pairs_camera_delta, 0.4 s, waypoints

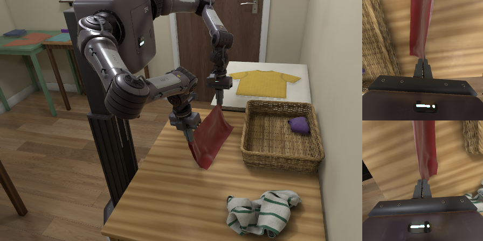R 34 69 1153, 21 77 60, 86 14 -48, 2. L 180 -86 1369, 8 91 40, -87 -14 48, 2. Base. Camera 820, -8 -84 -54

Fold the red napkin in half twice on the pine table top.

R: position x=-41 y=+31 z=+51 rotation rx=-3.6 ry=+3.6 rz=-5.1 grip=-2 | L: position x=-41 y=+31 z=+51 rotation rx=-3.6 ry=+3.7 rz=-4.8 grip=-2 | base forward=+0 left=-1 turn_left=+0.0
